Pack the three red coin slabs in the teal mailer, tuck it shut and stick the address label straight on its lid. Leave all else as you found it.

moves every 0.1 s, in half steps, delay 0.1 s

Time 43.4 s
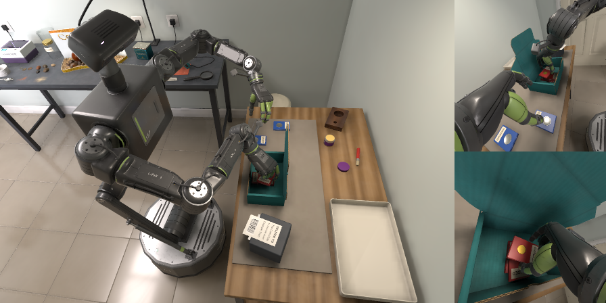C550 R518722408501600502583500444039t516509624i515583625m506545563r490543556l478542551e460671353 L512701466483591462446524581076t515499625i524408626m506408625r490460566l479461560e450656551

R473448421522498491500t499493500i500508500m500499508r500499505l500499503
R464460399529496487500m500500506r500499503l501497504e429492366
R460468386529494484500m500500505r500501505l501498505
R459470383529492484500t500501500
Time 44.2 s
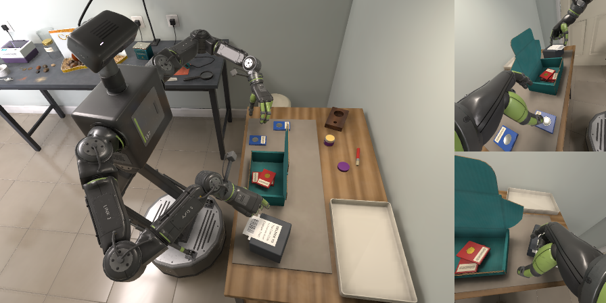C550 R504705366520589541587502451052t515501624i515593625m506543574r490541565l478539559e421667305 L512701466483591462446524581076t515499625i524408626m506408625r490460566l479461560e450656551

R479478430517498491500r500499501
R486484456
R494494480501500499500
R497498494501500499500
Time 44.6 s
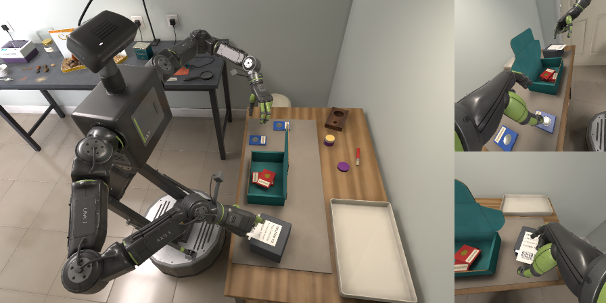C550 R500701353524584549588502453052t515501624i515593625m506543574r490540566l478539560e402661297 L512701466483591462446524581076t515499625i524408626m506408625r490460566l479461560e450656551

hold
hold
hold
Rt500498500i501502500m500500504
Rt500494500i504506500m499505523
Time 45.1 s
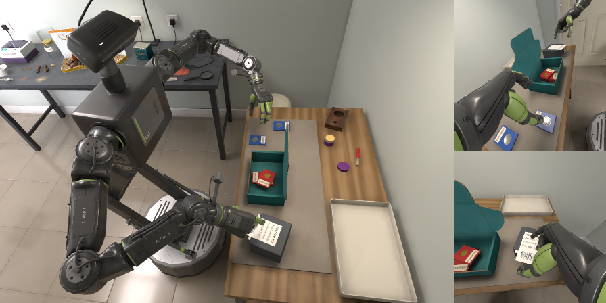C550 R500701353524583550588502453052t515501624i515593625m506543574r490540566l478539560e401660297 L512701466483591462446524581076t515499625i524408626m506408625r490460566l479461560e450656551

Rt500490500i506510500m499528544
Rt500489499i507510499m500552544
Rm501555526
Ri503503499m502537507
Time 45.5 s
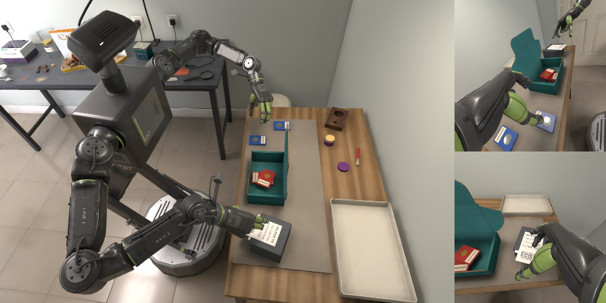C550 R500701353524583550588502453087t515490624i522604625m505580624r490540566l478539560e401660297 L512701466483591462446524581076t515499625i524408626m506408625r490460566l479461560e450656551

Rm501517500
hold
hold
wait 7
R506496503t500516501i500484501m500488499 L508496494497492503500t500489500i500511500m500512500
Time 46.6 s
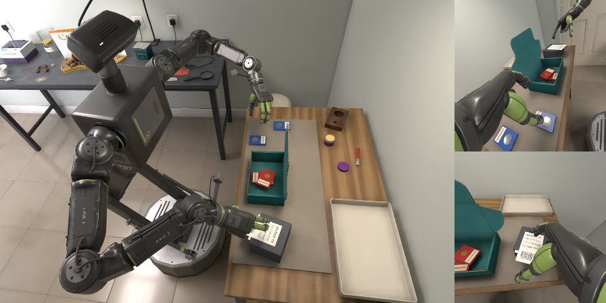C550 R500701353524583550588502453096t515488623i524606624m506607626r490540566l478539560e401660297 L512701466483591462446524581076t515499625i524408626m506408625r490460566l479461560e450656551

R513496504501498499500 L520496488493484507500
R520498505506498497500t500514501i500487501m500489500 L527496487489476512500t500490500i500511500m500512500
R526498508510498496500t500512500i500488500m500487500 L531496485483468514500t500491500i500512500m500512500
R534496511513498493500t500514500i500488500m500488500 L531494482479462516500t500491500i500512500m500511500
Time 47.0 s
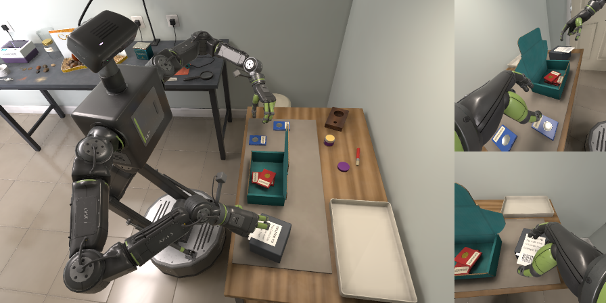C550 R503701353525582551589502454074t515504624i524590625m506595625r490540566l478539560e403661298 L516701464483588456436524573054t515489625i524419626m506420625r490460566l479461560e452658550

R538494512514498491500t500513500i500490500m500488500 L531496482479458519500t500491500i499506500m500505500
R544494515518498490500t500511500i500488500m500488500 L531496482479456519500t500501500i499502500e504498499
R550496515520498488500t500509500i500493500m500488500 L532496481481456517500t500496499i499504499m500504499r500500499l500500499e510496496
R548496513518498490500t500502500i500494500m500490500 L531496482482460516500t500496500i500502500m500502500r500501500l501500500e510500496
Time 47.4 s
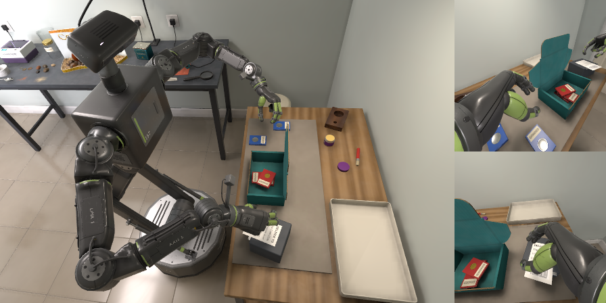C550 R512700357528574561590502456044t515518625i524576626m506579625r490540566l478539560e408664300 L523700459488578438414523546036t515480625i523429626m506428625r490460566l479461560e452659549

R544496512515498493500t500503500i500497500m500495500 L528496482482464516500t500493499i500503499m500502499r500500499e511504494
R538496512514498491500m500500499 L524496484482466516500t500497500i501500500m500499500r500500501l500500501
R531496511511498491500t501508498i500495499m500498499r500500498l501500498 L522494485483468514500
R526498508510498493500t501503499i500498499m500498500r500500499l501500500 L521494484483468514500e507536487
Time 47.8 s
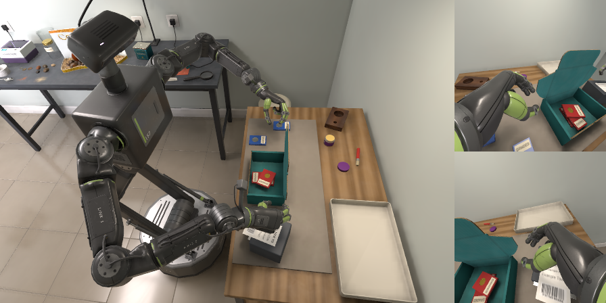C550 R523699360532564570591501458032t515523625i524570626m506570625r490540566l478539560e415668303 L531699455498568426403515517029t515475624i523432625m506431625r490460566l479461559e455659548

R526496508511498494500t500499500i500501500m500499501r500500501 L524496484483466514500e504558482
R523496508510500496500i500502501r500500501 L527498487483466514500
R519496507 L525496488486472512500
R513498504501500499500 L521494487492480509500
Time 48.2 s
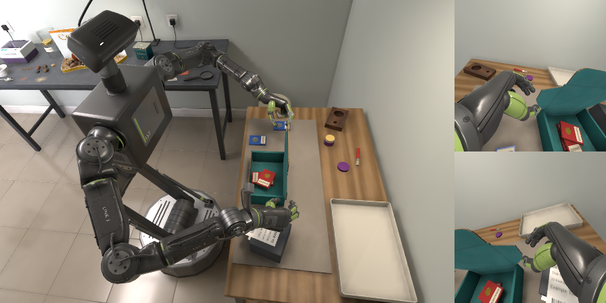C550 R529698362533557575591500459029t515525624i524569625m506569625r490540566l479539560e419670305 L537699451510558419400505492029t515475624i524431625m506430625r490460567l478461560e456669544

L511496491496490504500
R500498500 L503496497
hold
hold
R499494513t500503500i500495499m500496500 L496498487t500497500i500503500m500503500
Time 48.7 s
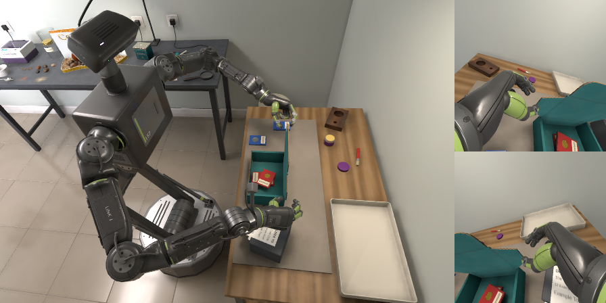C550 R531698363533556576591500459030t515524624i524569626m506570625r490540566l479539560e421670306 L540698449515556418402500482029t515475624i524431625m506430625r490460567l478461560e458674541

R499492527t500505500i500493499m500495500 L495496476t500496500i500504500m500504500
R499494535i500494500m500495500 L495496468t500496500i500504500m500504500
R501496537t500504500i500496500m500495500 L494496466t499496500i500504500m500504500
R501498531t500504500i500496500m500495500 L494498469t499496500i500504500m500504500
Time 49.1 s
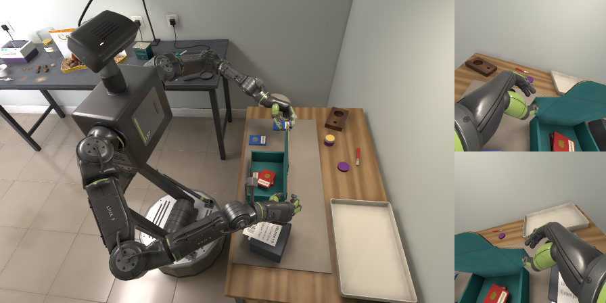C550 R532697368533556576591500459021t515528624i524563625m506565625r490540566l479539560e423671308 L539698445515556418402500483022t516472624i524435625m506434625r490460567l478461560e459677539

R499496521i500495500m500495500e510502507 L494498477t500496500i500504500m500504500
R499496510t500504500i500495500m500495500e506498503 L497496489t500496500i500504500m500504500
Rt500504500i500495500m500495500e504498501 Lt500496500i500504500m500504500
Rt500504500i500495500m500495500 L497498500t500496500i500505500m500504500
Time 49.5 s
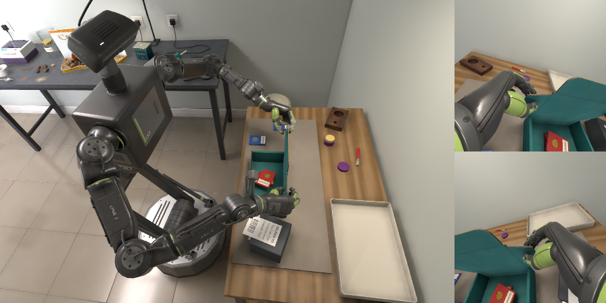C550 R532697372534556576591500459011t515532624i524558625m506559625r490540566l479539560e425673309 L539698440515556418402500483013t515467624i524440625m506439625r490460567l478461560e461680536

R497498500t500504500i500495500m500495500 Lt500496500i500505500m500505500
Rt500504500i500495500m500495500 Lt500496500i499505500m500505500
Rt500501500i500499500m500499500 Lt500496500i499505500m500505500
Rt500505498i499498499m500497498r500500499l500500499 Lt500496500i500504500m500499500
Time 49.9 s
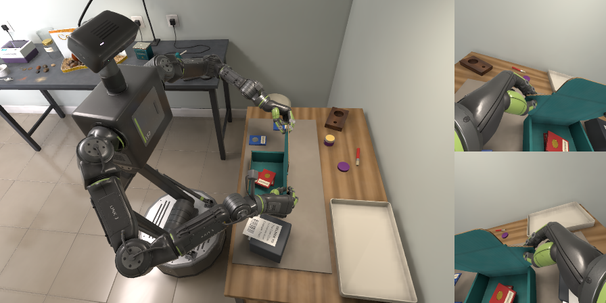C550 R532697373533556576591500459002t515536625i524552626m507554626r490540566l479539560e425673309 L539698440515556418402500482003t515462624i524445625m506444625r490460567l478461560e461680536

Rt501510497i499497498m499495497r500500497l500500497 L497500500500498500500t500497499i500501499m500501499r500500499
R496498501500502500500t501512495i499495497m499494496l501500497 L496500499t501492497i499503498m499504498r500500498l501500498
R492498500500504500500t501511496i499496498r500500497 L493498499500496500500t501488495i498505497m499507497r500500497
R486500503500508500500t501512496i499495498m500493496r500500497l501501497 L486498497500492500500r500500497l501500497
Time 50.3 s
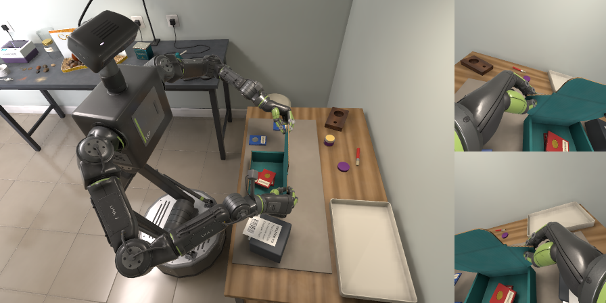C550 R532697373534556575591500459000t515538624i524551625m506553625r490540564l479539557e425673309 L539698440515556418402500482000t515461624i524447625m506444625r490460566l479461560e461680535

R482498505500512500500m500493497 L480498498500486500500i499506498m500507497r500500497
R476498508499520499500r500500497l500500498 L474500498500480500500r500500497l501500497
R473500513499526499500r500500497l500500498 L470500494499476499500r500500497e490534482
R472500520503530497500 L469500489496470499500r500500497l500500498e490546471
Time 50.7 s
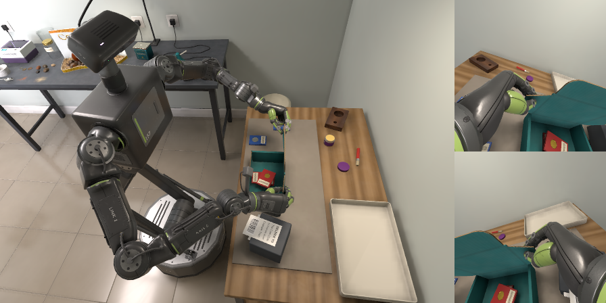C550 R529697373541557571587500450000t515538624i524550624m507554625r490540560l479540555e422677310 L535698440524556420404500472000t515460624i524448625m506444625r490460562l479461556e459684534

R472502526508534494500 L469500484491466497500r500500497l500500498e488562455
R472504529511536488500t503510497m498491496r500501498l500501498 L467502477486462495500e483576440
R472506535512538487500 L465504472484460490500t504491497m499509496r500499498l500499498e479580427
R474508539512538487500 L465508470483462489500e474578420
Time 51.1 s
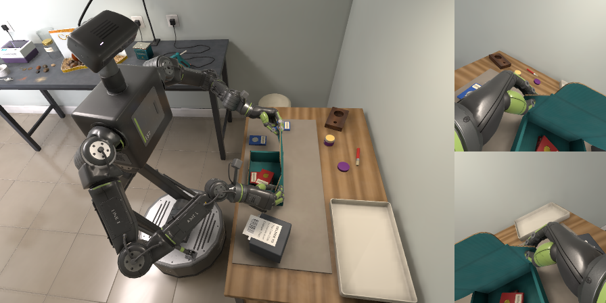C550 R524698375561551560571499429000t514540623i524552625m507555626r490540558l479540553e418689315 L530698439545551427415500448000t513458623i524447625m507444626r491460559l479461554e455696527

R475510537511536486500t504509497i497492497r499501499l500501499 L467510471486464489500i497509496r499499498e471570417
R475514534510534484500m500494498 L470512474488466489500e472560420
R477514533508530486500 L473514477490468490500m499506498r499499499l500499499e472548426
R478516529505524489500t502511496m501496498r500502499 L474518478491476492500
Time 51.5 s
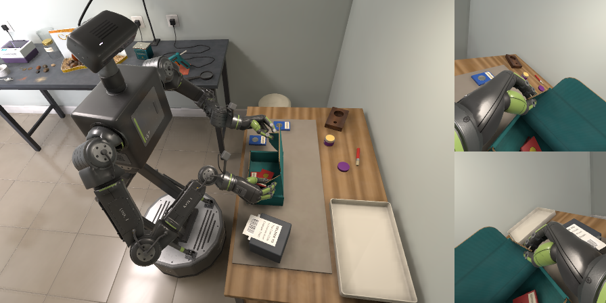C550 R519699380581539544548499412000t516538624i524553625m505552625r490542556l478541551e417704329 L524700435569538438433500426000t515460624i524446626m506446625r490459557l479460552e449711510

R481518526504518493500 L476520482494482494500
R479522522503510497500 L477522486497490497500i498508497m500505497r500498499
R479522519500504500500 L477524489500496500500
R481526517t501510497i498491497m499493497 L480526492
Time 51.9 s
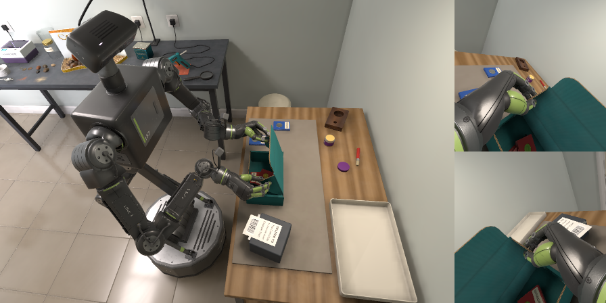C550 R515702383590532531533500405000t516538624i524554626m507553625r490543556l478541551e415711338 L520702433580531448446500416000t515460624i524445626m506445625r490458556l478459551e443717501

R483528514 L483528492
R485530513 L483530495
R486530512 L486530495
R490528510 L491526495
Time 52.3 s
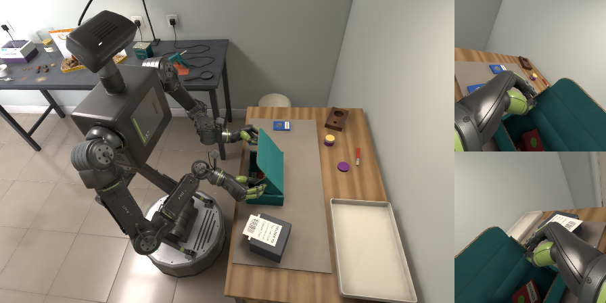C550 R511706384590532529531499405001t516538624i524555626m507554626r490543556l478541551e411713339 L515707433580531449447500415000t516460624i524445626m506445625r490457556l478459551e439718502

R496522510 L494522494e497498506
R499516510
hold
hold
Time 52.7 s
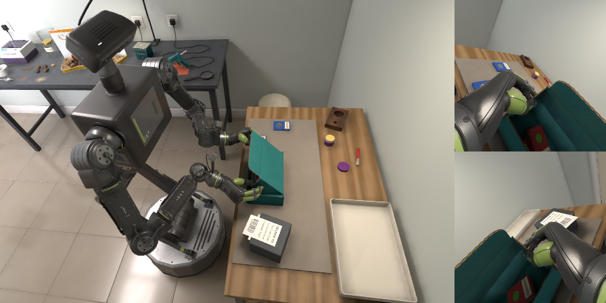C550 R509710384590532529531499405001t516538624i524555626m507554626r490543556l478541551e408714339 L513710433580531449447500415000t516460624i524445626m506445625r490457556l478459551e437718503

hold
R501500504t500505498i499495498m499496498
R500494500t501500500i500499500m500499500
Rt500498500i500502500m500502500 Lt500489497i498509497
R499496504499496501500t500496500i500504500m500505500
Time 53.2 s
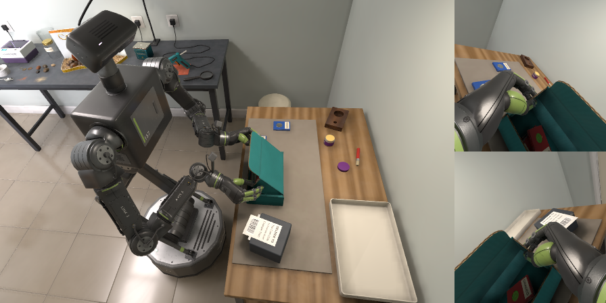C550 R508709384590532530532500405002t516538624i525555626m507554626r490543556l478541551e408713339 L513710433580531449447500415000t516461624i524445626m506445625r490457556l478459551e437718503

R490492504494492500500t500489500i500513500m500513499r500499502l500499501
R480486503489486500500t499490500i500515499m500514499r500496503l500498505e494486469 L503506494501502501500
R469478503482480502500t499494500i499510498m500508499r500499505e491476455
R465468502475476501500i499501499r500499504
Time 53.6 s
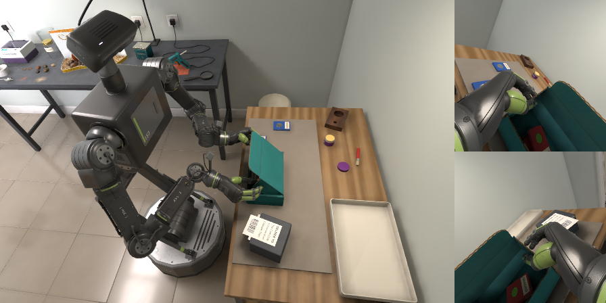C550 R506707385588534533537496407022t516529624i525567626m507565625r490542557l478540552e407712335 L513710433580531449447500415001t516461624i524445626m506446625r490457556l478459551e437718503

R474458498465476496500i499497500m499499500r500500506l501500502
R486450495457478492500l501500502
R493444493456480488500i500498500m500499500r500500504 Lt499489496i498510496m500505498
R496442493454482487500l500500502e513456454
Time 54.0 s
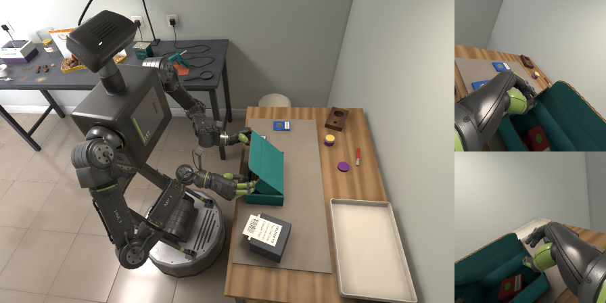C550 R500699385583541538551472419025t515527624i524568626m506567625r490540564l479539557e406705325 L513710433581531450447500415000t516461624i524445626m506446625r490457556l478459551e437718503

R497442492454482487500l500500502e513450454
R496446493456482488500e508450457
R499458501459482488500e506460467
R502472513459484488500e511470480
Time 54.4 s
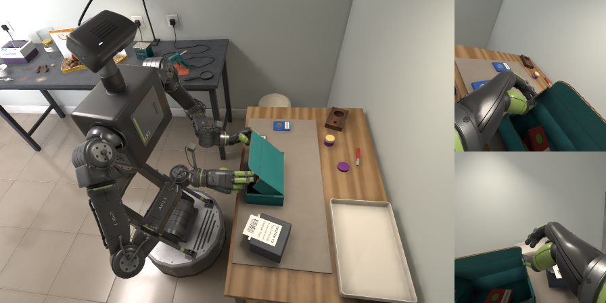C550 R499687383582546534557441442025t515527624i524567625m507567625r490541566l478539559e408694315 L514710433581531450447500415000t516461624i524446625m507446625r490457556l478459551e437718503

R509490528459484488500e520484494
R516504544459482488500e527494507
R518512553463484489500e534504516
R517512558470488491500e539510526
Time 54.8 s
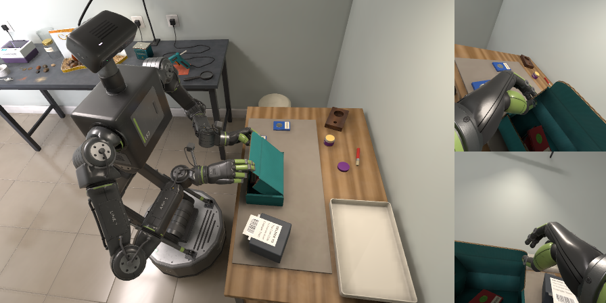C550 R500684389582549528556422472025t515527624i524567625m507567625r490541566l478539559e412690313 L514710433581531450447500415000t516461624i524446625m507446625r490457556l478459551e437718503

R515512559479490493500e539516535
R515510559484494496500e540516539
R514508549490496499500e535514536
R509506537494496497500e525510526
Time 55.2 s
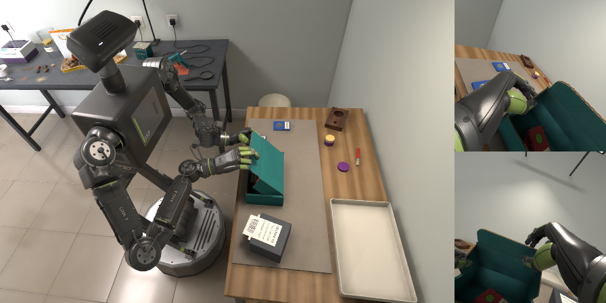C550 R504687402583550525553416491025t515527624i524567625m507567625r490541566l478539559e421693321 L514710433581531450447500415000t516461624i524446625m507446625r490457556l478459551e437718503

R503504520 Lm499503499
hold
Rr500499501
hold
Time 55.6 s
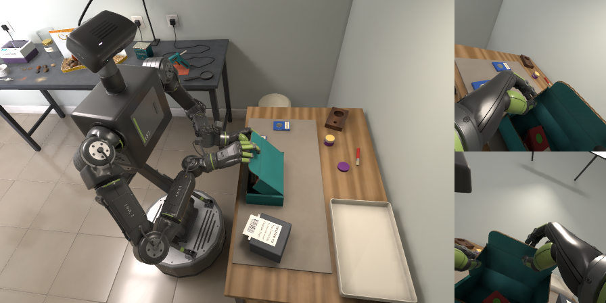C550 R505687407583549525552415494025t515527624i524567625m507567625r490540565l478539559e425695324 L514710433580531450447500415000t515461624i524446625m506446625r490457556l478459551e437718503

Rt500504500i500495500m500495500 Lt499491497i499506498
R503502497501502501500r500500501 L499498499t500497499i500502499m500501499
R504500496t500504500i500495500m500495500 L497492500t500501500i500499500m500499500
Rt500503500i500495500m500495500 L497492500t500503500i500497500m500497500
Rt500503500i500495500m500495500 L493496502t500505500i500495500m500495500
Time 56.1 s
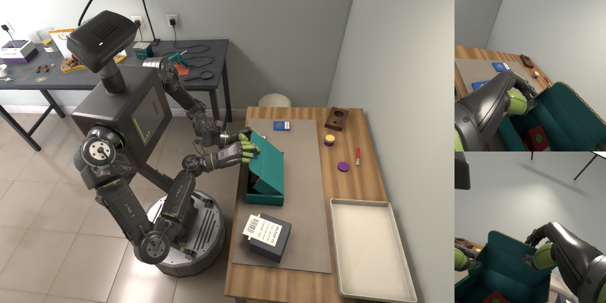C550 R506687407583550524552415494015t515531624i524562626m507562625r490540565l478539559e425695324 L513710433580532449446500416003t515463625i524444626m506445625r490457556l478459551e437718503

Rt500503500i500494500m500495500 L479502502501508501500t500517499i500482499m500484500r500502504l500501502
Rt500504500i500494500m500495500 L465506505501514504500t500527500i500476500m500475501r500501504l500502505
Rt500504500i500494500m500495500 L463504512503516508500t500527500i499474500m500475501r500502507l500501504
Rt500504500i500495500m500495500 L469500520503518511500i499483500m500481500r500500504e497474558
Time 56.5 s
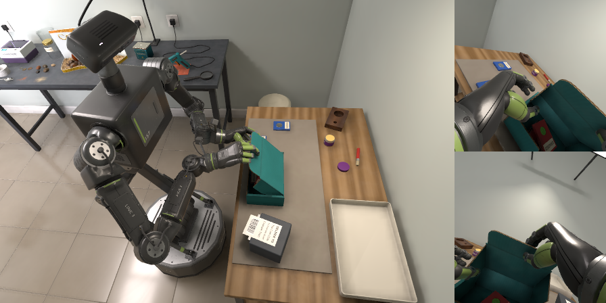C550 R506687407583550524552415494005t515535624i524555626m507555625r490540566l478539559e425695324 L508711434575534444441499420044t515483625i524424626m506425626r490458559l478460555e435718507

Rt500502499i499498499m500499499 L491488538503522520500r500500503l501500502
Rt500506498i499497498m499499498r500500498l501500499 L512476551501526528500r500500502
Rt501511496i498495497m499498498r500500497l501500497 L532472547502530532500r500500502
R500502497500500500500m499497498r500500497 L546478533504534534500r500500502l500500502
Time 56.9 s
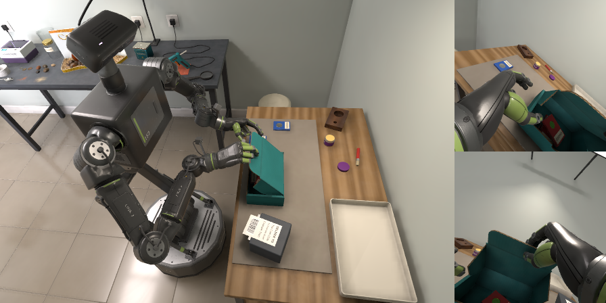C550 R506687407583550524553415494001t515536624i524552625m506552624r490541565l479539559e425695324 L507708442557547433428489431069t515496624i523411625m506411626r490459564l479460557e437708523

R500500497500500497500t501511497i499494498m500496499r500500497l501500497 L562486513504536534500r500500502e570412554
R499500499r500500497 L576490498504538537500r500501501
R499500499500500494500t500507498i499494498m500497499l500500498 L580492491504540537500r500501501
R499500499500500494500t500508497i498493497m500496498r500500497l500500498 L579492487502540535500l501501501
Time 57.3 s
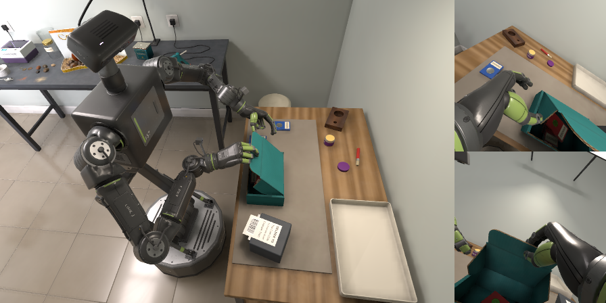C550 R506687407584549524551414494000t516538624i524553626m506552624r490540561l479539555e425695324 L521706444523560423417471452070t515496624i523411625m506411625r490459566l478460559e452690534

R499502499500500494500t500509497l500500498 L570496476502540535500
R499502499500500494500r500501497l500501498 L556500459502540535500
R497500497500500494500l500501498 L538504440504540534500
R497500497500500494500 L524508423504542534500
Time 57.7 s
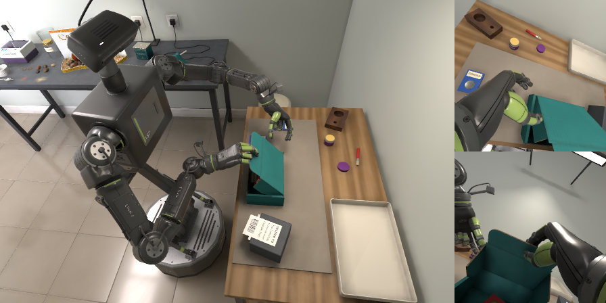C550 R506688407586545523547412494000t516538624i524553625m506552624r490541558l479540553e424696324 L534706438483562423418448477070t515496624i523411625m506411625r490460566l479461560e469684526

R497502500500498494500m499496498r499501499l500501499 L514512413505542535500
R497502500500498494500 L510512409504538534500
R497500497499500496500 L505512414503534531500
R499500499499500496500r500501499 L501516421505532527500
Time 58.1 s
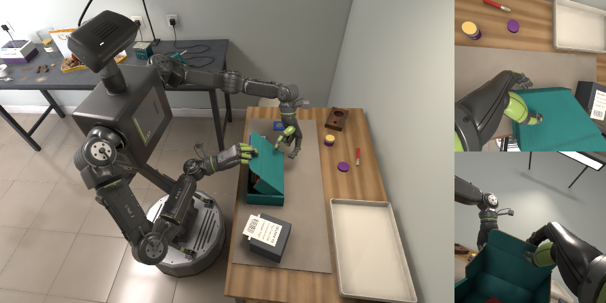C550 R506688407588542524544410495000t516538624i524553625m506552624r490542557l478541551e422697325 L536708419445554436430428499070t515496624i523411625m506411625r490460566l479461560e484681501

R499500499500500494500 L492518434503522517500
R499500499500500494500 L483518445502512510500
R497500500500500494500 L481518462
R497502500498500493500 L483514475
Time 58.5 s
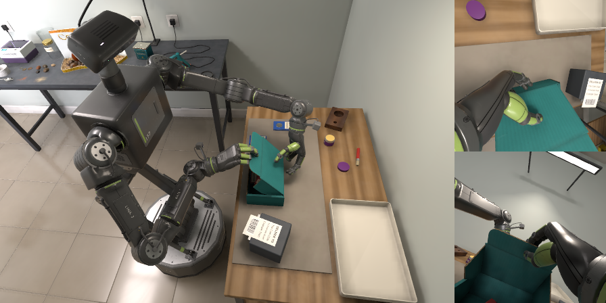C550 R506688407589539524541409495000t516538624i524553625m506552624r490542556l478541551e422698325 L533711406430547446441420508070t515496624i523411625m506411625r490460566l479461560e490676480

R494506500497500483500 L490508487
R492510500497500475500m500495497
R490514499496500466500e492512509 L497498500
R490518499496500460500e497510511
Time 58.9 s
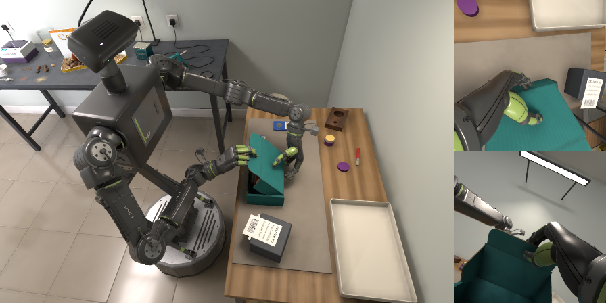C550 R505689407594526523527404497000t516538624i524554626m506552624r490543556l478541551e420700326 L532713403430547446440420508070t515496624i523411625m506410625r490460566l479461560e489677478

R490520499495500456500e505510515
R492522500495500456500t498508497 Lm500501500
R494524500495500462500
R496526499497500469500
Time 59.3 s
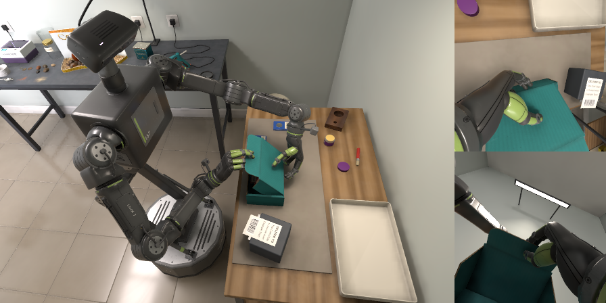C550 R502692407597497522497400500000t516539623i524554626m506552624r490543556l478541551e420702329 L532713403430547446440420508070t515496624i523411625m506410625r490460566l479461560e489677478

R499528499498500479500
R504528499498500487500 Lm500502500
R508528500t499506498m499493496r500501500
R511528500497500500500t499505499m499492496
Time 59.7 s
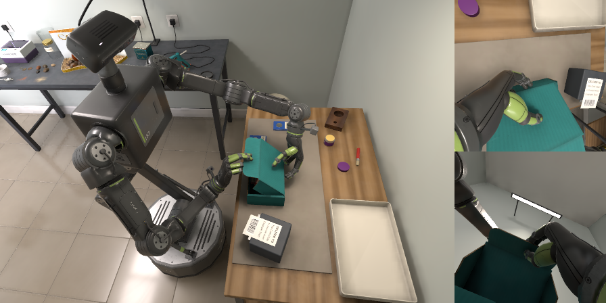C550 R501697407596483522482402501000t515541623i524555626m506554625r490543556l478541551e422704333 L532713403431547446440420507071t515496624i523411625m507409625r490460566l479461560e489677478

R516526498499500504500t499504499
R516520498500500506500 Lm499504500
R511512497t500507498i498494498
Ri499495498 Lm499505500
